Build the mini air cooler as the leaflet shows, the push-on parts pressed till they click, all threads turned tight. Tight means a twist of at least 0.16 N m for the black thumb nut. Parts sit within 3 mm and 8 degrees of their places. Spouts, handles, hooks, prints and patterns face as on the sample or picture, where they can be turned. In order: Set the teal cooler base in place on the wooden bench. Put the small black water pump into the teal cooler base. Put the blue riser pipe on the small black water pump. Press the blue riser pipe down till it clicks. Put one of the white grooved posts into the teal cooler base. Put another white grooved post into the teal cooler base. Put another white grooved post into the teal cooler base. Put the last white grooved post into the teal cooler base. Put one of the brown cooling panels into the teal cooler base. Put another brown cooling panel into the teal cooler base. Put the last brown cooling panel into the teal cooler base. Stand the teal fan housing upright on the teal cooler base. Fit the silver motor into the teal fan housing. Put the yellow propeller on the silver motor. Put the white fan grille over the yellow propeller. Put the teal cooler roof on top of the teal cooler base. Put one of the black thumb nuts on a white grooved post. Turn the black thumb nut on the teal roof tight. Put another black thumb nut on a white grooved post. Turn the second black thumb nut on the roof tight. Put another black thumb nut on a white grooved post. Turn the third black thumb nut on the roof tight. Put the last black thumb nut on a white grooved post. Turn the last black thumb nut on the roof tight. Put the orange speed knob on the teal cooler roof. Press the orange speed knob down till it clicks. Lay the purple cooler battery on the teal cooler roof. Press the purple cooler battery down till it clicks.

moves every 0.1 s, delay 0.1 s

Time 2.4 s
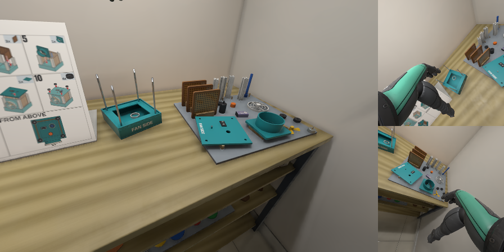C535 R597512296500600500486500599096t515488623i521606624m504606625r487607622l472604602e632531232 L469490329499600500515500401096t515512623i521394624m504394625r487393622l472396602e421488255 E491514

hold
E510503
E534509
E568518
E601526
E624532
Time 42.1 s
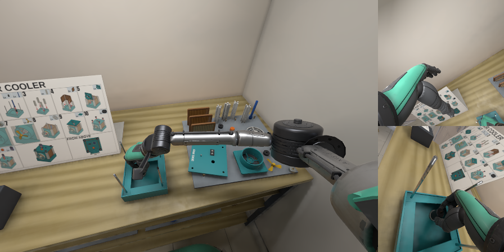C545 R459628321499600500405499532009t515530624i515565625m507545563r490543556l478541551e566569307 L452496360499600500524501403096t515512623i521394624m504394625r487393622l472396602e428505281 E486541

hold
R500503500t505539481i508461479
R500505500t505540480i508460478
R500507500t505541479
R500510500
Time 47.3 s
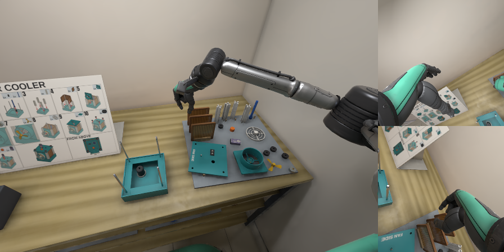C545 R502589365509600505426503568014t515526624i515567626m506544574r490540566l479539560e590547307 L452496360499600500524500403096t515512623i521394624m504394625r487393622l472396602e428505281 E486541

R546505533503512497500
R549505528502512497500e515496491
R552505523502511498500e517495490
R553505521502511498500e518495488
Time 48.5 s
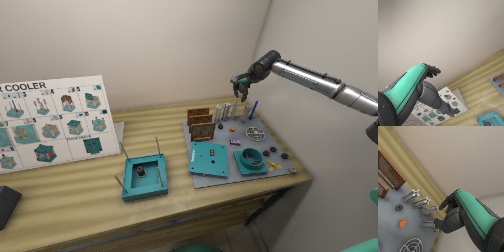C545 R564596395522597505466503594014t515526624i515567626m506544574r490540566l479539560e605546297 L452496360499600500524500403096t515512623i521394624m504394625r487393622l472396602e428505281 E486541

R547509517502510498500
R538511513502508498500
R526513509501506498500
R515512505
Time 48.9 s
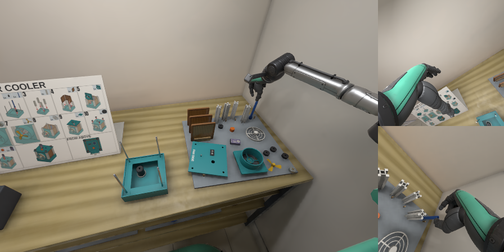C545 R583600402525597504480501598014t515526624i515567626m506544574r490540566l479539560e605546297 L452496360499600500524501403096t515512623i521394624m504394625r487393622l472396602e428505281 E486541

R505508502
R501504500
hold
hold
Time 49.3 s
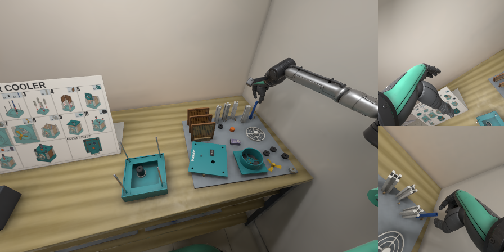C545 R587603403526596504482501598014t515526624i515567626m506544574r490540566l479539560e604547297 L452496360499600500524500403096t515512623i521394624m504394625r487393622l472396602e428505281 E486541

hold
R500501500
R500503500
R500506500
R500508500
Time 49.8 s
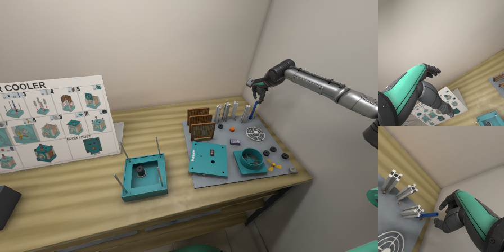C545 R587604403526596504482501598014t515526624i515567626m506544574r490540566l479539560e604547297 L452496360499600500524500403096t515512623i521394624m504394625r487393622l472396602e428505281 E486541

R500510500
R500509500501501500500
R500506500
R500504500
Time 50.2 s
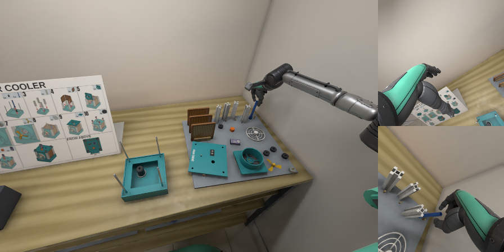C545 R587608403526596504483500599014t515526624i515567626m506544574r490540566l479539560e604548297 L452496360499600500524500403096t515512623i521394624m504394625r487393622l472396602e428505281 E486541

hold
hold
hold
Rt500504501i501494500
hold
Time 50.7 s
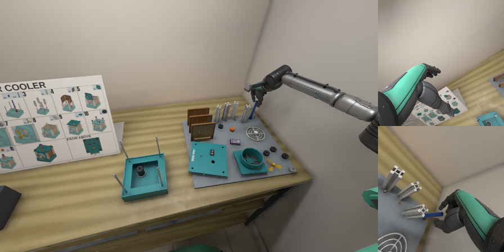C545 R587609404526596505483500599014t515526624i515567626m506544574r490540566l479539560e603549297 L452496360499600500524500403096t515512623i521394624m504394625r487393622l472396602e428505281 E486541

Rt500505500i501493499
Rt500506500i500494500
Rt500505500i500495500
Rt500505500i500495500
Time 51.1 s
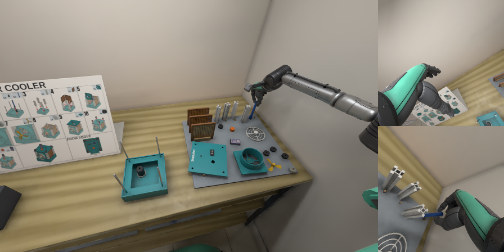C545 R587609404526596505483500599003t515533625i516559626m506544574r490540566l479539560e603549297 L452496360499600500524500403096t515512623i521394624m504394625r487393622l472396602e428505281 E486541

Rt500502499
Rt500506498i501494498m500500499r500500499l500500499
Rt500508497i501492497m500500497r500500497l500500497
hold
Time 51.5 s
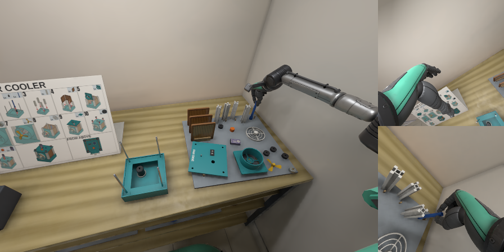C545 R587609404526596505483500599001t515534624i516556626m506544574r490540566l479539559e603549297 L452496360499600500524500403096t515512623i521394624m504394625r487393622l472396602e428505281 E486541

R500496499t501509498i501492498m500500497r500500497l501500497
R500490499m500500497r500500497
R500485500m500500497r500500497l501501498
R500484500t501508498m500500497r500500497l500500498
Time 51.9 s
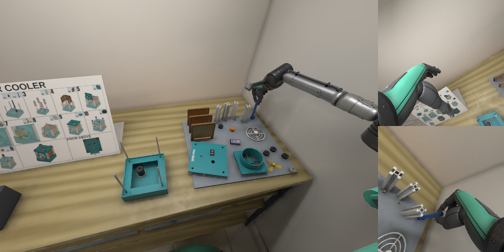C545 R588606403527596505483500599000t515535624i516557626m507544570r490540562l479539555e604548297 L452496360499600500524500403096t515512623i521394624m504394625r487393622l472396602e428505281 E486541

R500487500
Rm500500497r500501498l500501498
hold
hold
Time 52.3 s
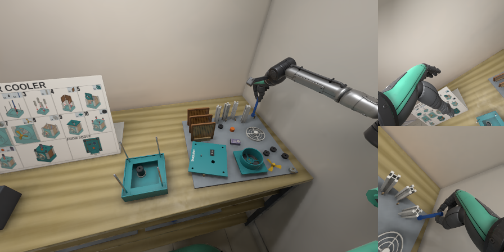C545 R588602403526596505483500599000t515535625i516556626m507544566r490541559l479540553e604547297 L452496360499600500524500403096t515512623i521394624m504394625r487393622l472396602e428505281 E486541

Rt502508498m500501498r499501499
hold
R499496500
R499491500
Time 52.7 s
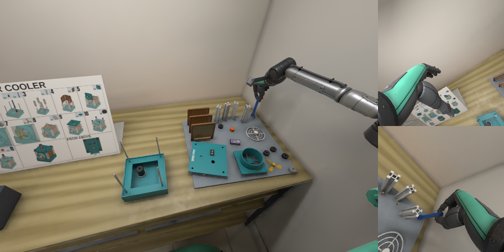C545 R588603403526596505483500599001t515535625i516556626m507545564r490542558l479541552e604547297 L452496360499600500524500403096t515512623i521394624m504394625r487393622l472396602e428505281 E486541

R500480500
R501468499
R500456500
R500447500e501482502
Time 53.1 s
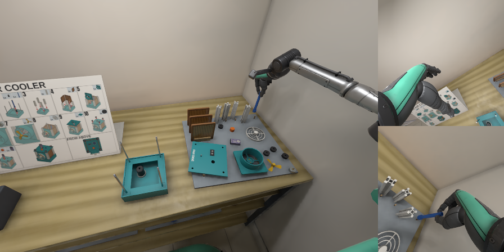C545 R588593403526596505483500599001t515535625i516556626m507545564r490542558l479541552e605545297 L452496360499600500524500403096t515512623i521394624m504394625r487393622l472396602e428505281 E486541

R498444499e500479503
R495445497499499500500e498483503
R487454492499498500500e499487501
R478463486500497500500
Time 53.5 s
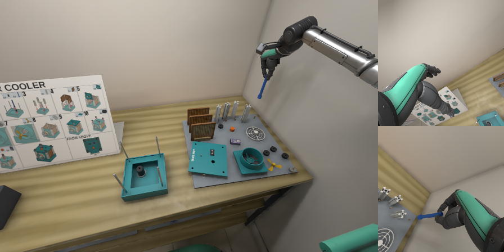C545 R586572403526596505483500598001t515535625i516556626m507545564r490542558l479541552e605538297 L452496360499600500524500403096t515512623i521394624m504394625r487393622l472396602e428505281 E486541

R468475479500496500500
R459484473500495500500
R453491470500495500500
R451493469500494501500
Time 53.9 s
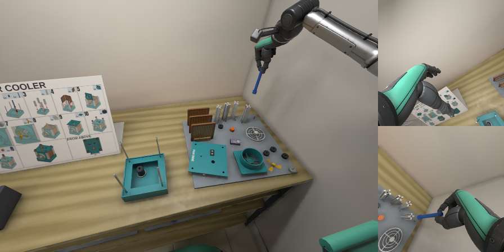C545 R573563394526596507477499597001t515535625i516556626m507545564r490542558l479541552e607536296 L452496360499600500524500403096t515512623i521394624m504394625r487393622l472396602e428505281 E486541

R450493469500494501500
R451493468500494501500
R451493468500494501500e496496504
R451493468500494501500
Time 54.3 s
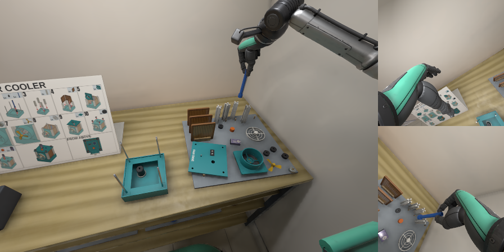C545 R556560383525596509470498595001t515535625i516556626m507545564r490542558l479541552e607536296 L452496360499600500524500403096t515512623i521394624m504394625r487393622l472396602e428505281 E486541

R450493469500494501500
R450493469500494501500
R450493469500494501500
R451495469500494500500
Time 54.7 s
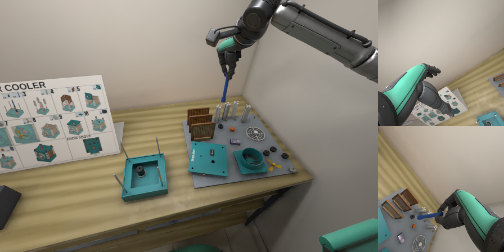C545 R533557369523597512461497592001t515535625i516556626m507545564r490542558l479541552e604535299 L452496360499600500524500403096t515512623i521394624m504394625r487393622l472396602e428505281 E486541

R451499469500494500500e480497515
R451503469500494501500e478497515
R451505468501494501500e475497515
R451506468501494501500
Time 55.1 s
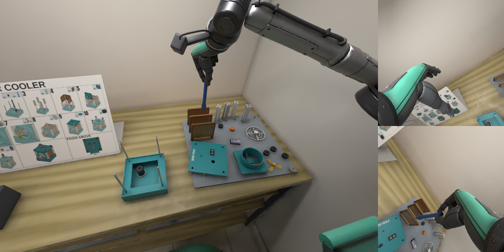C545 R513557357521597515454496589001t515535625i516556626m507545564r490542558l479541552e596533305 L452496360499600500524500403096t515512623i521394624m504394625r487393622l472396602e429504281 E486541

R452507469500494501500
R452509469500494501500
R451508469500494500500
R450508468500493500500
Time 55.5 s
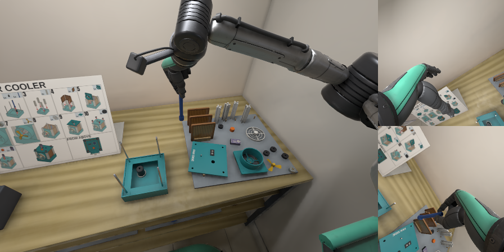C545 R494560344519597518447495584001t515535625i516556626m507545564r490542558l479541552e583534311 L452496360499600500524500403096t515512623i521394624m504394625r487393622l472396602e428505281 E486541

R451507468501494501500e459497510
R452508468501494501500
R453508469501494501500
R454511470500494501500
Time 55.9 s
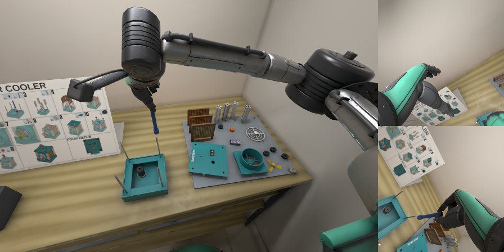C545 R474564332517596520440494579001t515535625i516556626m507545564r490542558l479541552e567534316 L452497360499600500524501403096t515512623i521394624m504394625r487393622l472396602e428505281 E486541

R459516474500495501500
R468525480500496501500
R479536487
R490547493e494518499
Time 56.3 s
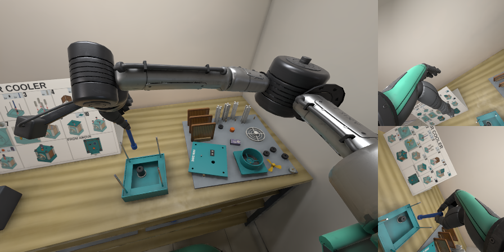C545 R459572322515597521435493575001t515535625i516556626m507545564r490542558l479541552e551537316 L452497360499600500524500403096t515512623i521394624m504394625r487393622l472396602e428505281 E486541

R497551497500499500500
R501548500
R500537500
R500526500
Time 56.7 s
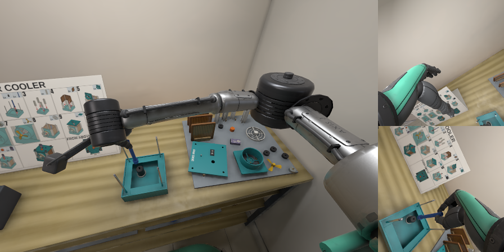C545 R457588321515596521434494575001t515535625i516556626m507545564r490542558l479541552e549544315 L452496360499600500524500403096t515512623i521394624m504394625r487393622l472396602e428505281 E486541

R500514499
hold
hold
R500500500
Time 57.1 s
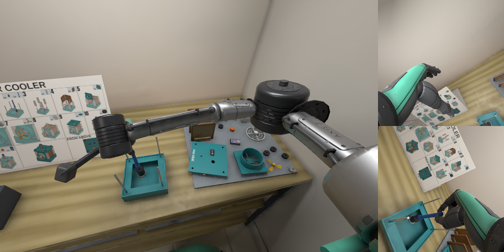C545 R458596321515597522434493575001t515535625i516556626m507545564r490542558l479541552e550548315 L452496360499600500524500403096t515512623i521394624m504394625r487393622l472396602e429505281 E486541

hold
hold
hold
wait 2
R500501500t501507498i502491497r500501499
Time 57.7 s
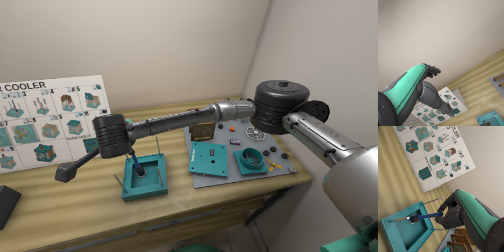C545 R457596321515597522434493575001t515535625i516556626m507545564r490542558l479541552e550548315 L452496360499600500524500403096t515512623i521394624m504394625r487393622l472396602e428505281 E486541

R501502500501500499500
R501504500
R500504500
R500505500
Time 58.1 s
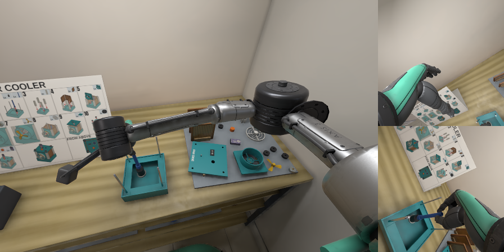C545 R458597321516596522434493575001t515534625i517556626m507545564r490542557l479541552e550548315 L452496360499600500524500403096t515512623i521394624m504394625r487393622l472396602e428505281 E486541

R500505500
R501505500
R500505500
R500504500
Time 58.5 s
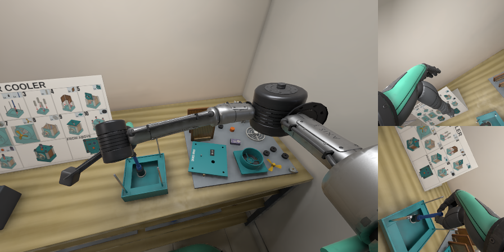C545 R458599321516596522434493575001t515534625i517556626m507545564r490542557l479541552e550550315 L452496360499600500524500403096t515512623i521394624m504394625r487393622l472396602e428505281 E486541

hold
hold
R500500500
hold
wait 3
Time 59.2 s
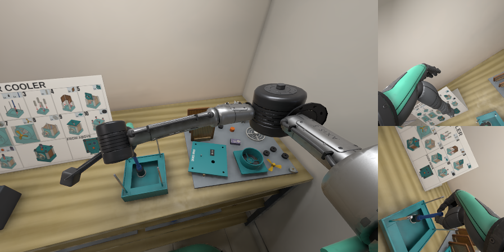C545 R458599321516596522434493575001t515534625i517556626m507545564r490542557l479541552e550550315 L452496360499600500524500403096t515512623i521394624m504394625r487393622l472396602e428505281 E486541

hold
Rt501505498i500495498
Rt500501500i500499500
Rt500499500i500501500
Rt500499500i500501500
Rt500498500i500502500
Rt500497500i500503500
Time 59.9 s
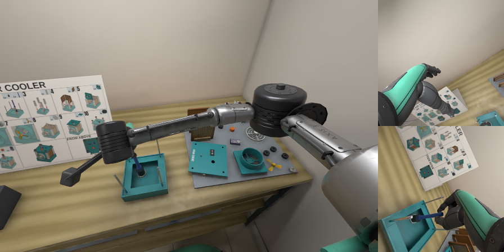C545 R458600321516596522434493575003t515533625i517557626m507545564r490542557l479541552e550550314 L452496360499600500524500403096t515512623i521394624m504394625r487393622l472396602e428505281 E486541

Rt500494500i499508500m500500502r500500502l500500502
Ri499508500m500498504l500500503
Rt501498500m500499503r500497504l500499503
Ri499502499m500498505r500497504l500500503
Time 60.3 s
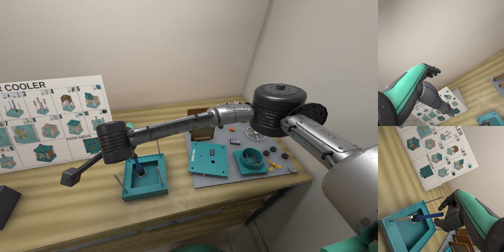C545 R458600321516596522434493575012t515527625i516564626m507544566r490542559l478541554e550550314 L452496360499600500524500403096t515512623i521394624m504394625r487393622l472396602e428505281 E486541

Rr500498504l500500502
Rm500499504l500500502
R501499499r500500502
R501497499m500501502
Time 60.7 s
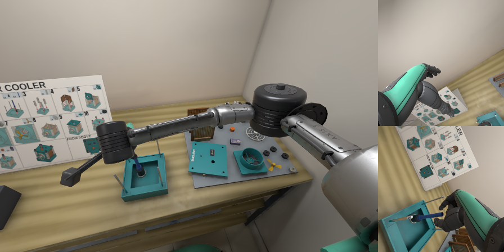C545 R458600321516596522434493575012t515527625i515566625m507542572r490539564l478540557e550550314 L452496360499600500524500403096t515512623i521394624m504394625r487393622l472396602e428505281 E486541

R500494500r500501501l501500501
R500491500r500501501
R501489499m499501501r500501501l500499501
R503489497l500499501
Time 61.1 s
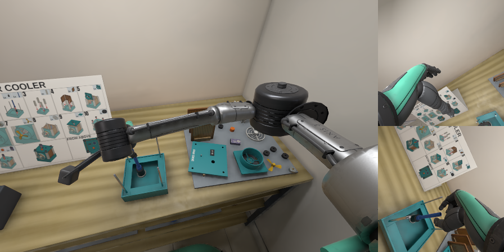C545 R458597321516596522434493575012t515527625i515566625m507543573r490540565l479540559e550549315 L452496360499600500524500403096t515512623i521394624m504394625r487393622l472396602e428505281 E486541

R505491495
R506495493m500500501
R507499492
R507502494
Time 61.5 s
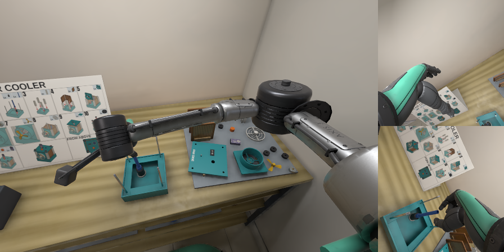C545 R460594319515596522434493575012t515527625i515566625m506543574r490540566l478539559e551548315 L452496360499600500524500403096t515512623i521394624m504394625r487393622l472396602e428505281 E486541

R505505495
R502507498
R501508498
R501510499
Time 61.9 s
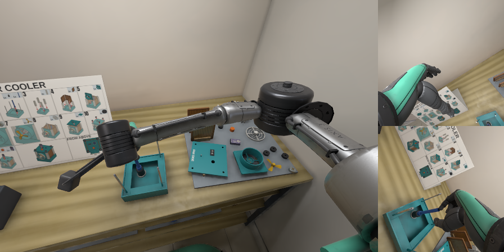C545 R461595318515596523434492575012t515527625i515566625m506543574r490540566l478539559e552549315 L452496360499600500524501403096t515512623i521394624m504394625r487393622l472396602e428505281 E486541

R501512499
R501512500i500501501
R501512500
hold
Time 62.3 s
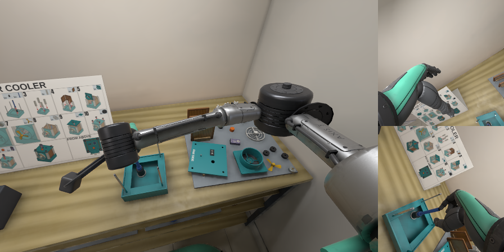C545 R461596318514596524434491575013t515527625i515568625m506543574r490540566l478539559e552550315 L452496360499600500524501403096t515512623i521394624m504394625r487393622l472396602e428505281 E486541

hold
R501510499i501498501 L496504500500501500500
R501507499 L493510498500503499500e484508498
R501501500 L486521494499505499500e470516495
R501493501t500497500i501500501 L480530491499508498500e461525493
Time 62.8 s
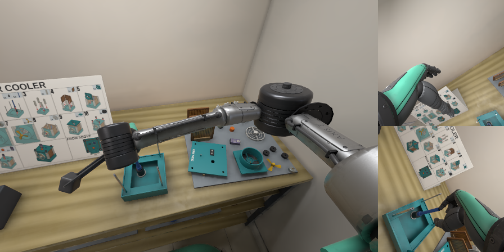C545 R461596318514596524434491575013t515527625i515568626m506543574r490540566l478539559e552550315 L451498359499600501522501403096t515512623i521394624m504394625r487393622l472396602e425506281 E486541

R505486504498502499500t500494499i501504500 L475538487499510498500
R511482509499503500500 L473543484499512497500
R521486517499506501500t500497500 L472546482499513497500
R530492525499508502500i499501499e530494500 L472546482499513497500
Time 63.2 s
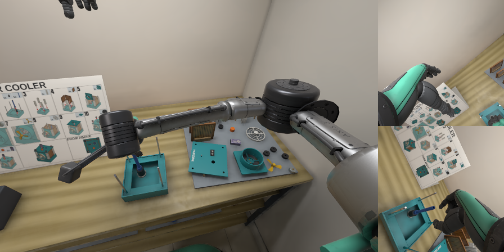C545 R463592319515596522435493576019t515523624i516571626m506543574r490540566l478539559e554548315 L443512354502600500510500400096t515512623i521394624m504394625r487393622l472396602e409519277 E486541

R538499531498511502500e538497498 L471547483499512497500
R542503535498512503500e541499495 L471546484499512497500
R544506537498512503500e542501492 L471547484499513497500
R544506537499512503500e540501490 L471546483499513497500
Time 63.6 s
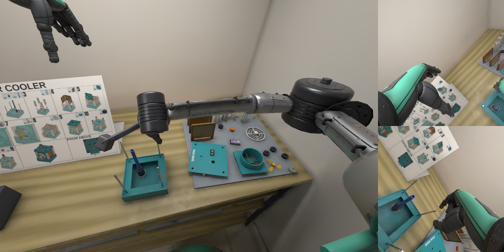C545 R479591332514597517448493585021t515521625i515572625m506543574r490540566l478539559e568546314 L430533346506600498490499401096t515512623i521394624m504394625r487393622l472396602e395536266 E486541

R544505537499512503500e537500489 L471546483499512498500
R544505537499513503500e534500488 L471547483499512498500
R545505537499513503500e531499487 L471547483499513497500
R544505537498512502500 L471546483499513497500
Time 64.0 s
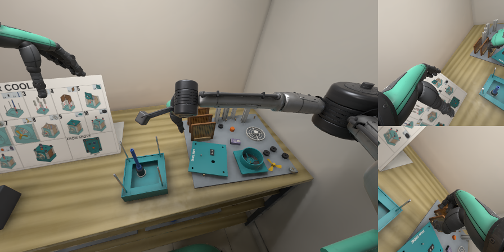C545 R497593347513598513464493593021t515522625i515572625m506543574r490540566l478539559e584546310 L419552339508600496472498404096t515512623i521394624m504394625r487393622l472396602e386547253 E486541

R544506537498512502500 L471547484499512497500
R544506537499512503500 L472548484499512497500
R544505537499513503500 L471547483499512498500e493507473
R544505537499513503500 L472546483499512498500
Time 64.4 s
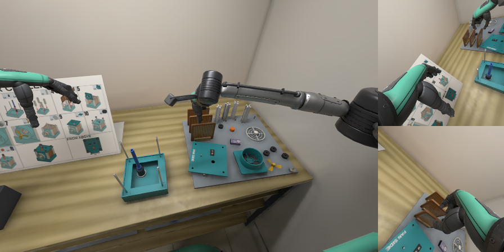C545 R512595360511599509478494597021t515522625i515572625m506543574r490540566l478539559e594546305 L409569334511599493458499409096t515512623i521394624m504394625r487393622l472396602e382553240 E486541

R544505537499512503500 L474541485500511498500
R545506536499512503500e511497493 L479536488500510498500
R545505536499512503500e508495495 L485525491500507499500
R544505537499513503500 L491516494499504499500
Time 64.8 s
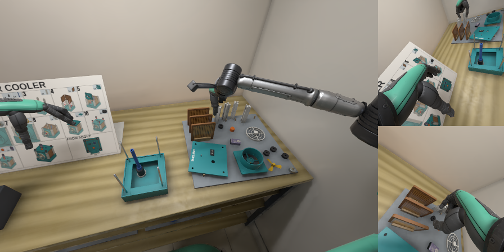C545 R532597377508600504498496600021t515522625i515572625m506543574r490540566l478539559e600546301 L398587327513599491443500418096t515512623i521394624m504394625r487393622l472396602e380555232 E486541

R544505537499513503500 L495506497499502500500
R544507536499512503500
R543507535499512503500
R540508534499511503500 L501500500
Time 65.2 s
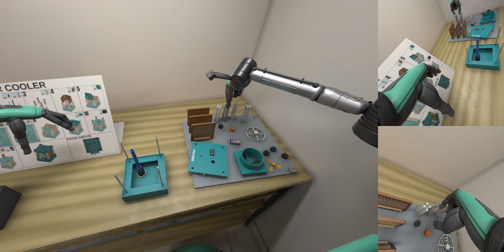C545 R550600391504600501515498599021t515522625i515572625m506543574r490540566l478539559e600546301 L396590326513599489441499420096t515512623i521394624m504394625r487393622l472396602e380556232 E486541

R533511528499510502500
R526513521500507501500 L500500500
R515512512500504500500
R507510506500502500500
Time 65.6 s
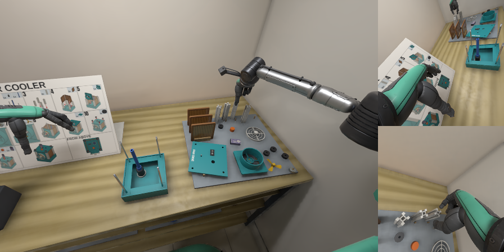C545 R561604401501600499527500596021t515522625i515572625m506543574r490540566l478539559e596548303 L396590326513599489441499420096t515512623i521394624m504394625r487393622l472396602e380556231 E486541

R501505502
R501502500
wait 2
R500501500
R500503501
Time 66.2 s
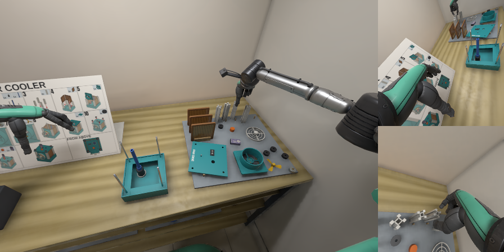C545 R563606403501600499528500596021t515522625i515572625m506543574r490540566l478539559e595549304 L396590326513599489441499420096t515512623i521394624m504394625r487393622l472396602e380556232 E486541

R499506501
R499509501501499500500
R499510500e500500500
R500509500
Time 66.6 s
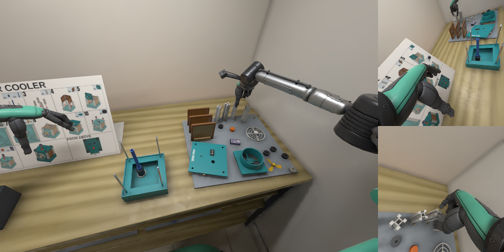C545 R563609403501600500528500596021t515522625i515572625m506543574r490540566l478539559e595549304 L396590326513599489441499420096t515512623i521394624m504394625r487393622l472396602e380556232 E486541

R500505500
R500504500
hold
hold
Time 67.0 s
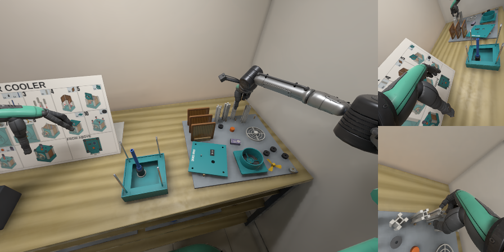C545 R563612403501600500527500596021t515522625i515572625m506543574r490540566l478539559e594550304 L396590326513599489441499420096t515512623i521394624m504394625r487393622l472396602e380556232 E486541

hold
Rt500506500i500496500
hold
Rt500506500i500496500
Rt500505500i500496500
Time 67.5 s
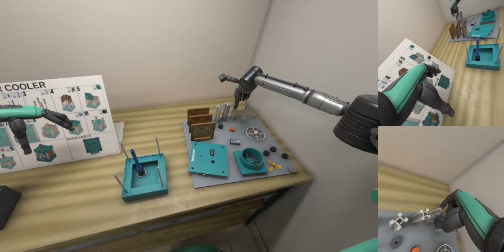C545 R563612403501600500527500596015t515526625i515569625m506543574r490540566l478539559e594550304 L396590326513599489441499420096t515512623i521394624m504394625r487393622l472396602e380556232 E486541

Rt500505500i500496500
Rt500504500i500496500
Rt500505500i500496500
Rt499505500i500496500
